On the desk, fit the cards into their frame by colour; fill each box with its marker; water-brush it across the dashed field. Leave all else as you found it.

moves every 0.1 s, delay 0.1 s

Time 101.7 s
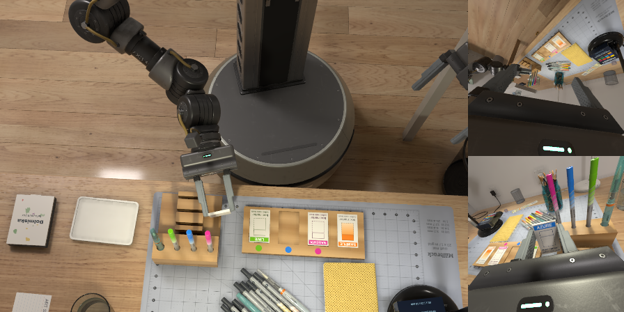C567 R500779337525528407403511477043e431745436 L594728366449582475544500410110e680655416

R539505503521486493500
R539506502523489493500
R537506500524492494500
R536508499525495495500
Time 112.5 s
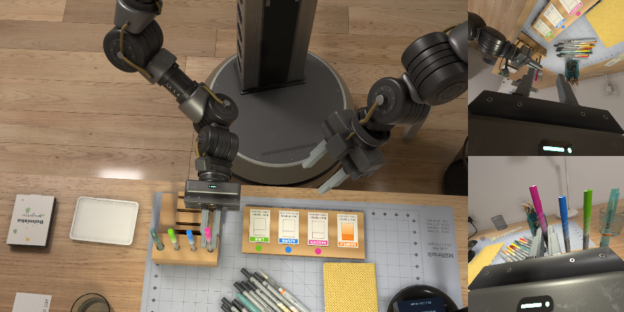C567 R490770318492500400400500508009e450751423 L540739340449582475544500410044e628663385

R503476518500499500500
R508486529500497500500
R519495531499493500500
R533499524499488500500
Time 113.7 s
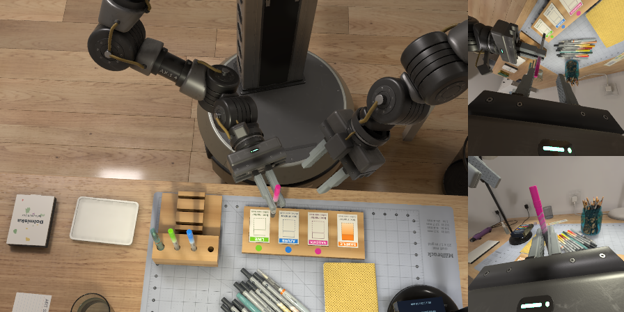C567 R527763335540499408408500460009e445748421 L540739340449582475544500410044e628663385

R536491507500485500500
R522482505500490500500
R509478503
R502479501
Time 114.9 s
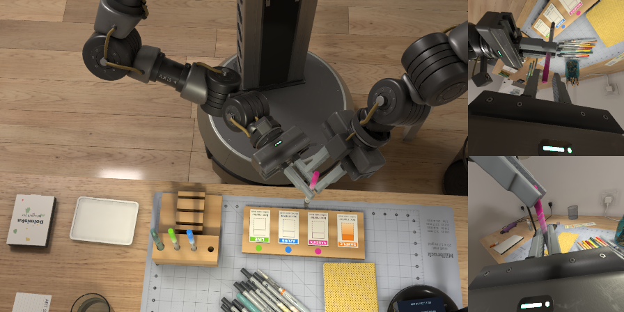C567 R542754337558500419419500442009e444744413 L540739340449582475543500410013e628663385

hold
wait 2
R500502500
R500506500e501499498
R500513500
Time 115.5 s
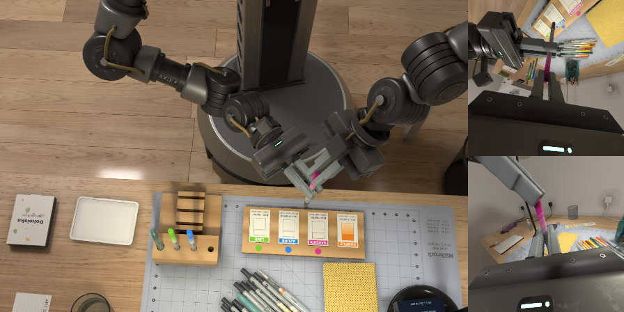C567 R543754337558499419419500442009e444744413 L540739340449582475544500410010e628663385

R500521500501500500500
R500526500506501494500
R501523498511503486500
R503518496520505475500
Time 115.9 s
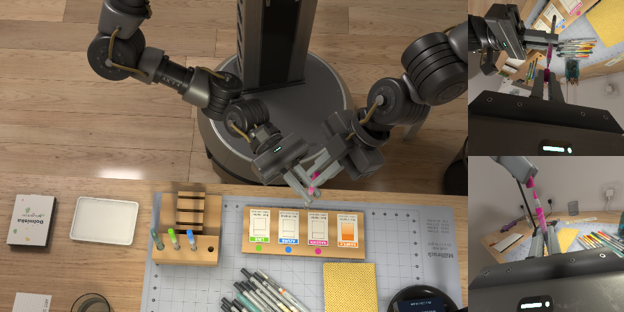C567 R543762337558500418419506442009e446745414 L540739340449582475544500410010e628663385

R504513495527507466500
R505509494530508461500
R505508494530509458500
R505508494529509458500
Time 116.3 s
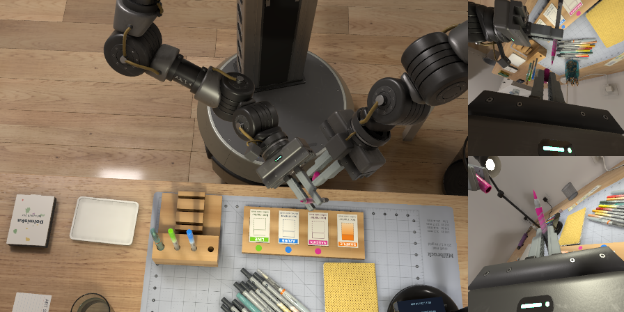C567 R544767335551503414430559461009e453750420 L540739340449582475544500410010e628663385

R504508494529510457500
R505508494527510456500
R505508494526511455500
R505508494525512455500
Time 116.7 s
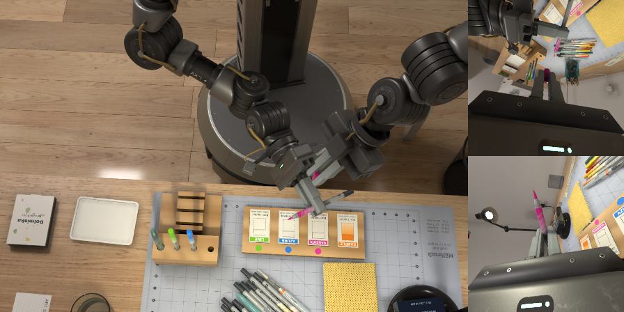C567 R546770332542508409482598501009e465757429 L540739340449582475544500410010e628663385

R504508494524512454500
R504508494523513454500e532507516
R504508494522513453500
R505508494521514453500
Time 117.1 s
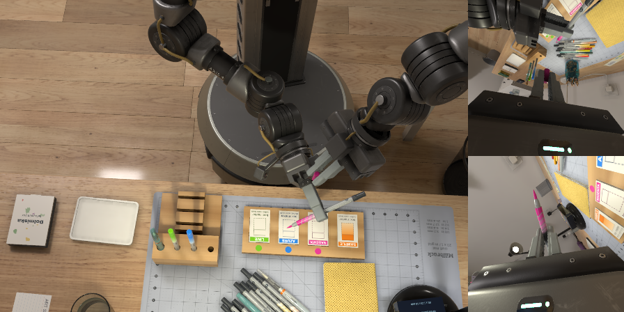C567 R548773330534512407537590525009e475759434 L540739340449582475544500410010e628663385

R505509494519514453500
R505508494517515453500
R504508495516515454500
R504509496514514459500
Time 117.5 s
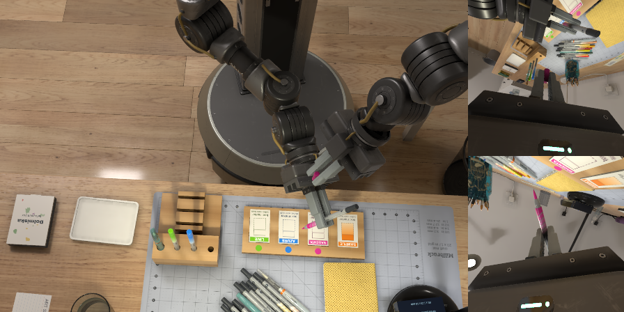C567 R549777327523517404589535528009e493760441 L540739340449582475544500410010e628663385

R504510496511512465500e526496505
R502511498507508478500e511497498
R500509499e500499495
R500505499
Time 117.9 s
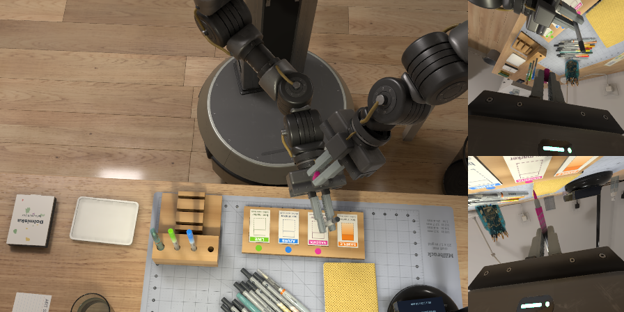C567 R551781326518520404598501518009e499759442 L540739340449582475544500410010e628663385

R499502500500500500500
R500500500
hold
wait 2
R495504495500499499500
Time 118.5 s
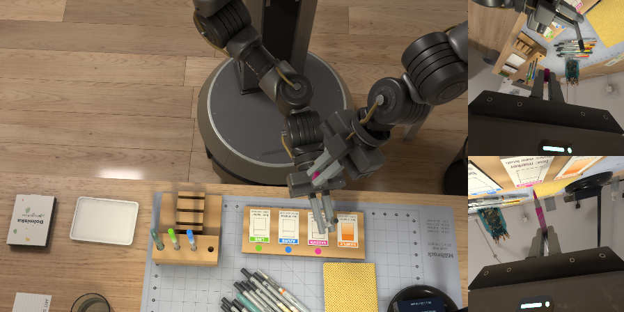C567 R550782326518520404598501518009e499759441 L540739340449582475544500410010e628663385

R491507491
R490509489
R494507492500499500500
R497505495
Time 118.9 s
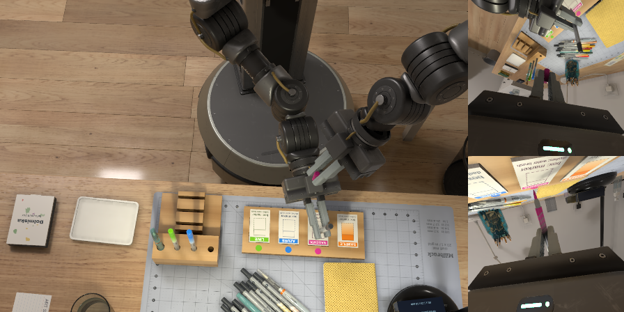C567 R548784324519520404598500519009e497759439 L540739340449582475544500410010e628663385

R500504499
R506502500
R512501500
R517501500
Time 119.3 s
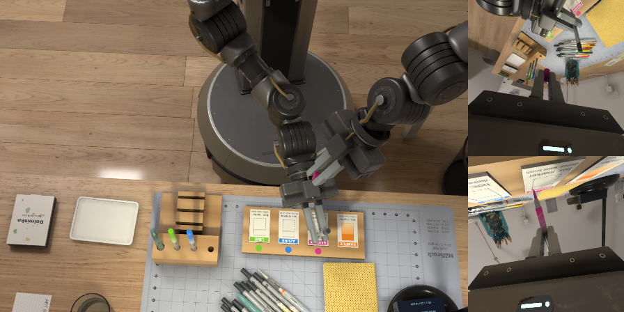C567 R548785322519519404598500520009e497759438 L540739340449582475544500410010e628663385

R516501500
R510501501
R504501502
R494501502
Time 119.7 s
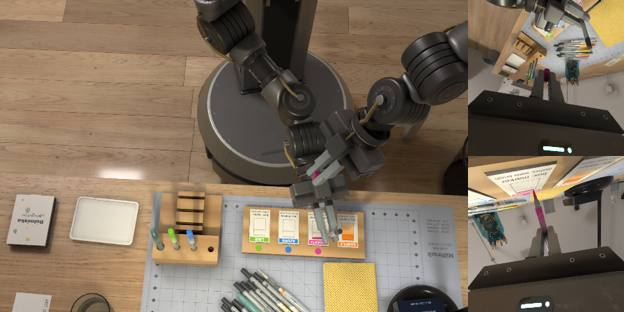C567 R553785322519519404598500520009e501757437 L540739340449582475544500410010e628663385

R486501502
R481501501
R483501501
R488501502
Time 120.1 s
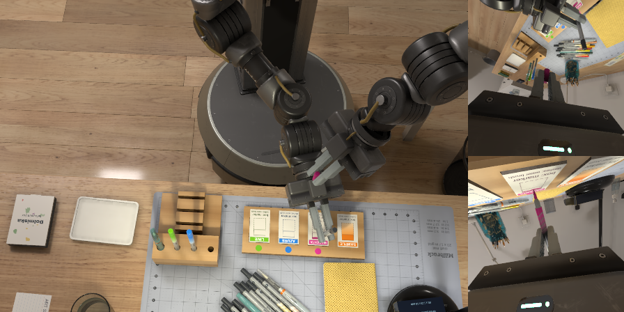C567 R550785323520519404598499520009e498758438 L540739340449582475544500410010e628663385

R495501502
R505501502
R513501500
R518501500
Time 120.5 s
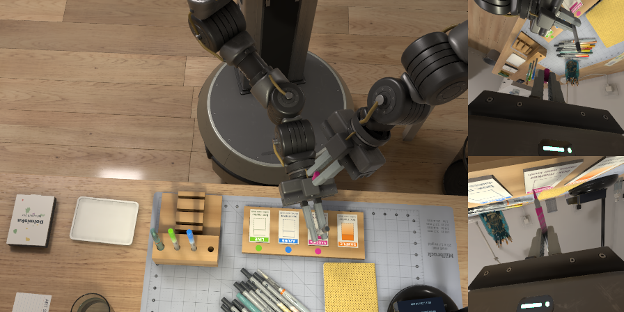C567 R547785324519519404598500520009e496759439 L540739340449582475544500410010e628663385

R517501499
R511500501
R505501502
R494501503
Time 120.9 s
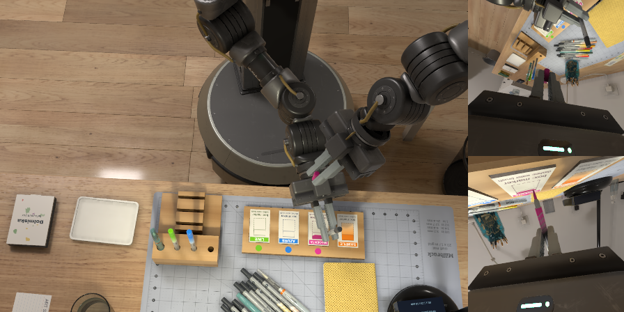C567 R553785323519519404598500520009e501758438 L540739340449582475544500410010e628663385

R486501502
R482501502
R483501501
R489501501
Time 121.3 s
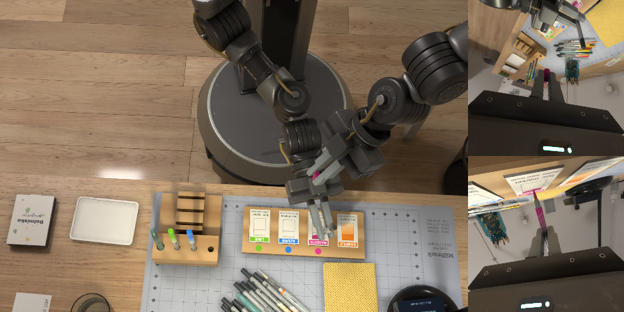C567 R549785324520519404598499520009e497759440 L540739340449582475544500410010e628663385

R495501501
R505501501
R513501501
R518500500
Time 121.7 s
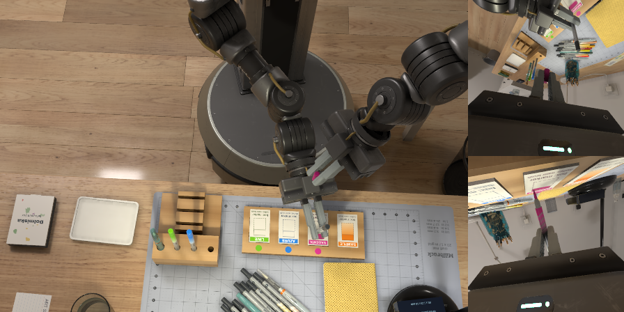C567 R548785325519519404598500520009e498759440 L540739340449582475544500410010e628663385

R517500499
R511500499
hold
R501498500
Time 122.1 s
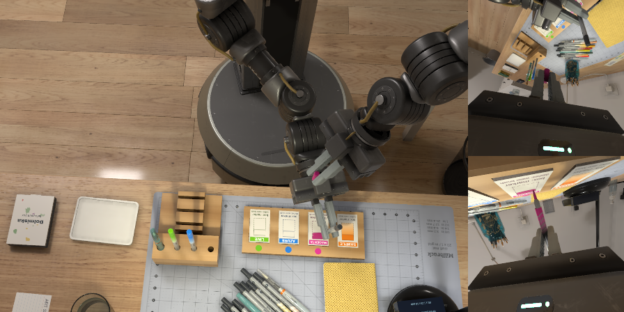C567 R553785324519520404598500520009e501758439 L540739340449582475544500410010e628663385

R500495501
R496492503
R492490506
R491492506
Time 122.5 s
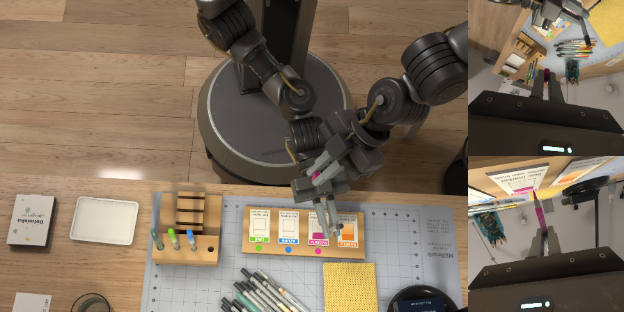C567 R553783325520520404598500520009e500758440 L540739340449582475544500410010e628663385

R493494505
hold
hold
hold
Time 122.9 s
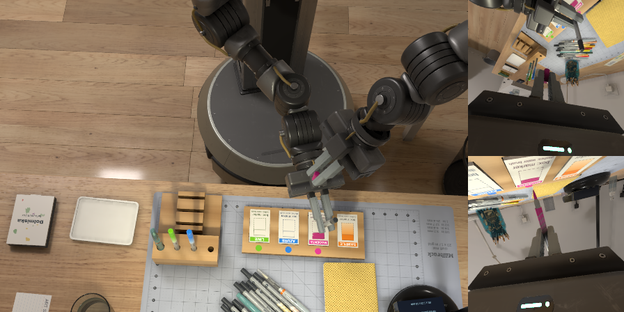C567 R550781327520520404598500520009e498759442 L540739340449582475544500410010e628663385

R500495500499499503500
R499490501498498507500
R497487503494494520500
R496488504489489533500
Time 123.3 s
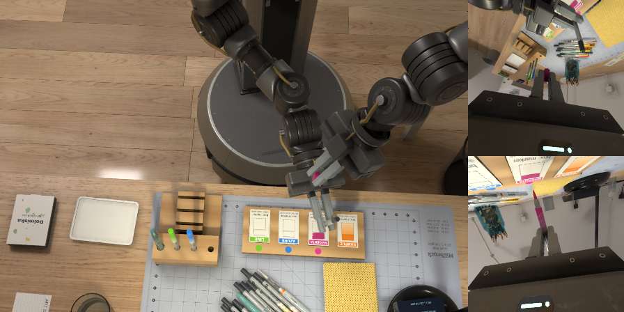C567 R550780327520519404598504521009e497759442 L540739340449582475544500410010e628663385

R496490505485485543500e461502484
R495492505483485546500e459500481
R495493506481485549500
R495493506480486549500
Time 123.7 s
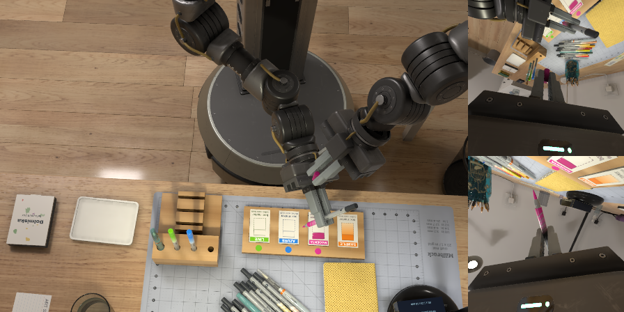C567 R549776329527516405578554531009e484760437 L540739340449582475544500410010e628663385

R496493506479486549500
R496493506478486547500
R496493506476487547500
R495493506475487547500
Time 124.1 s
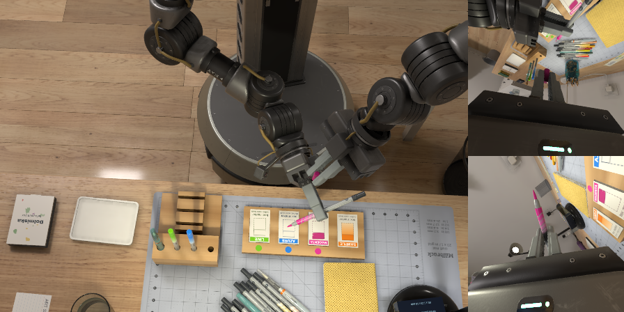C567 R547773331538511408513598517009e468757429 L540739340449582475544500410010e628663385

R495493506474488546500
R495493506473489546500
R496493507472490545500
R496492507471490544500
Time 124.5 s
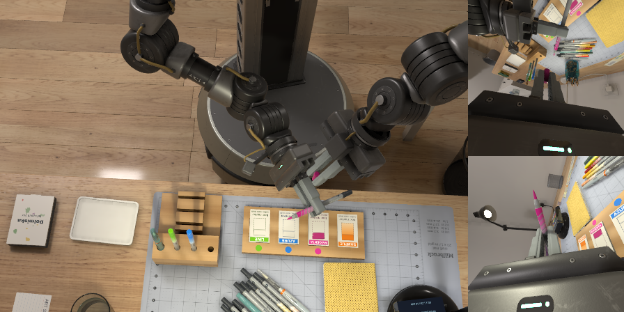C567 R545770334546507412453586482009e457753422 L540739340449582475544500410010e628663385

R495493507469490544500
R495492506468491543500e479484479
R496492506470492539500
R496492505474494533500
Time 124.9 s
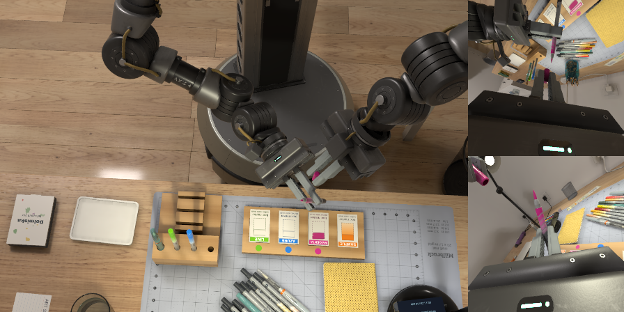C567 R543767336554502416420533449009e449747415 L540739340449582475544500410010e628663385

R498492503483496522500
R499492502491498511500
hold
hold
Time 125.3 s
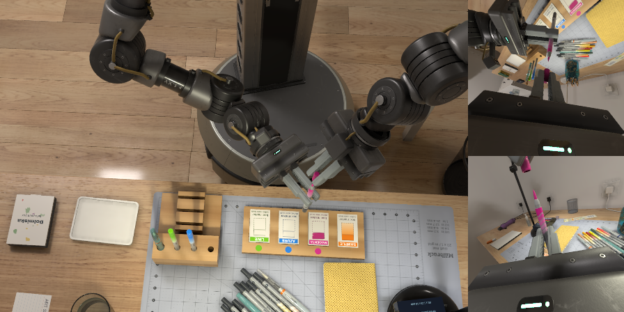C567 R542764337558501419419501442009e446745412 L540739340449582475544500410010e628663385

R501500500500500500500
hold
hold
hold
R500493500
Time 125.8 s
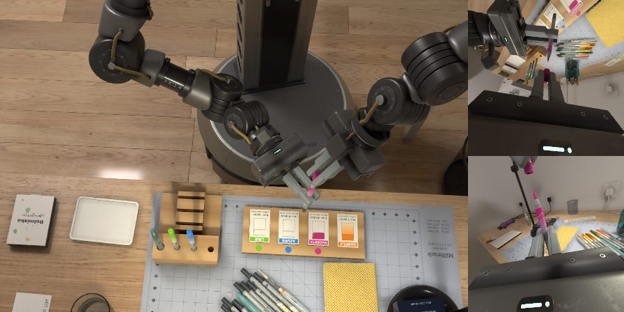C567 R543764338558501419419500442009e446744412 L540739340449582475544500410010e628663385

R500487500501499501500
R499483499
R499483499
R500483500
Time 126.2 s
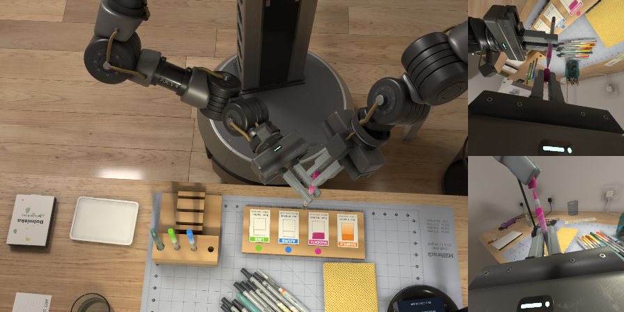C567 R542760337559502419419500441009e444743411 L540739340449582475544500410010e628663385

R501482501
R500482501
R500483500
R500486500499500499500
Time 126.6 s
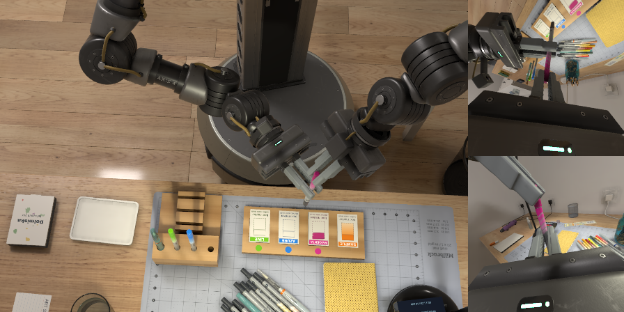C567 R542754338559503419419500441009e442741410 L540738340448582475544500410010e628663385

hold
R501497500
R501503500
R501507500
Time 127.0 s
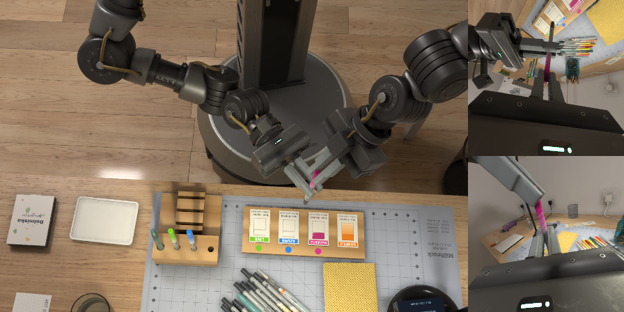C567 R542752337559502419419500441009e442741409 L540737340448582475544500410010e629662385

R500507500
R500506500 L500503500500500500500
hold
hold
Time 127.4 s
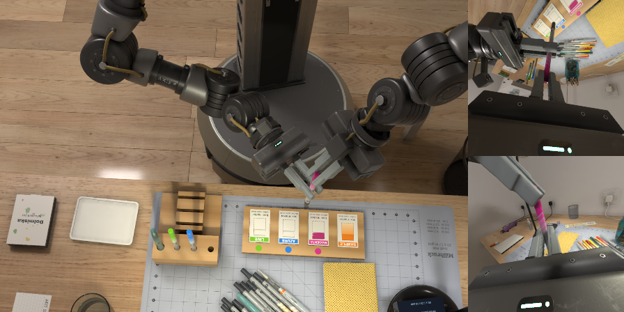C567 R543754337559501419419500441009e443742410 L540739340449582475544500410010e628663385

hold
L500498500500500500534
hold
hold
L500500501
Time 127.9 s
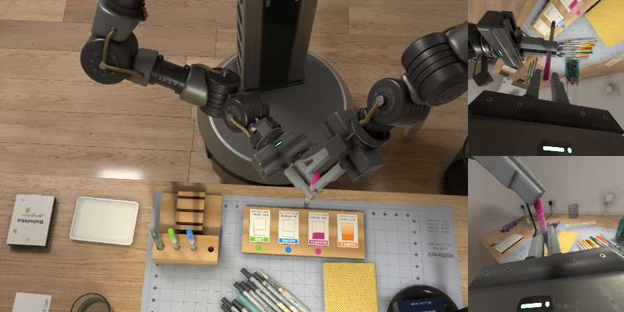C567 R543755337559501419419500441009e443742410 L540739340449582475544500410028e628663385

hold
hold
R500501501
R500507501
R499515500
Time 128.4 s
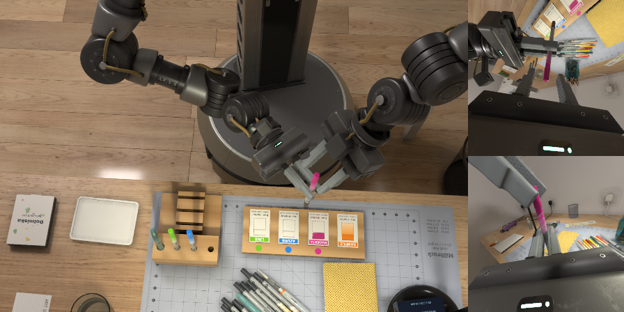C567 R543755337559501419419500441009e443742410 L540739340449582475544500410044e628663385

R495522499500502500500
R488524497500505500500
R473517495500511500500
R459507492500517500500
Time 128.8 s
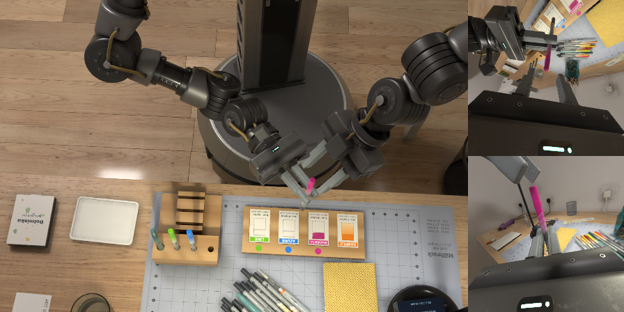C567 R540763337556501417417500444009e445745414 L540739340449582475544500410044e628663385

R450500490500520500500e494504515
R447497489500521500500
R446496489500522500500
R446496489500522500500
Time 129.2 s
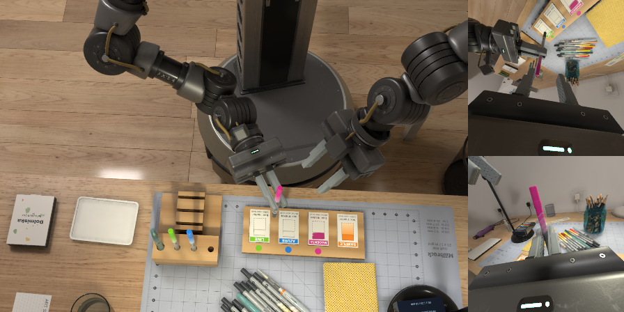C567 R521764333533502406406500467009e442746420 L539739340449582475544500410044e628663385

R446497490500522500500
R446496490500522500500
R452497488500520500500
R459497483500517500500
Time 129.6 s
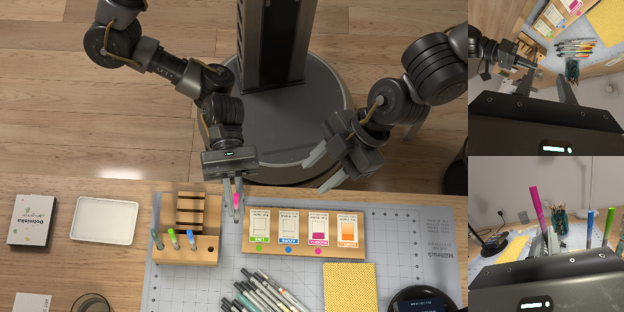C567 R502762330508502400400500492009e443748424 L540739340449582475544500410044e628663385

R473499475500511500500
R486500470e505495482
R495504474
R498508482
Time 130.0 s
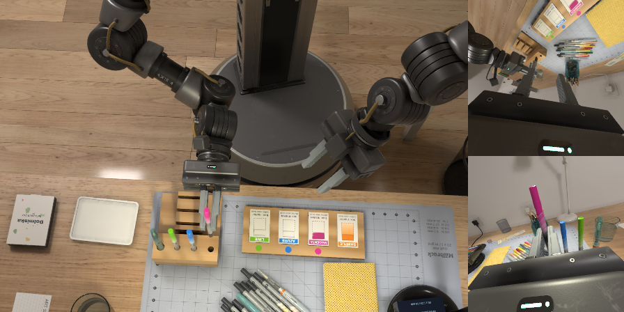C567 R491762322492501400400500508009e445748421 L540739340449582475544500410044e628663385

R500514492
R501515498
R501514501
R501511501
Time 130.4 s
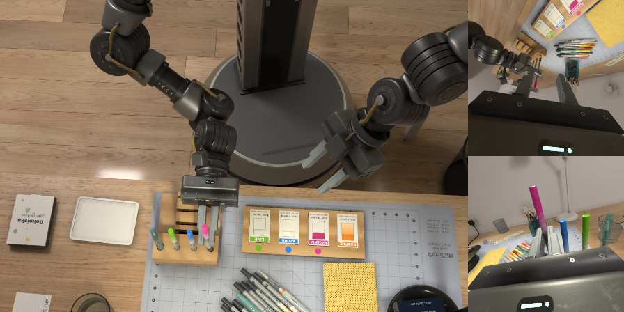C567 R490767317492501400400500508009e448748419 L540739340449582475544500410044e628663385

R500506500
hold
hold
hold
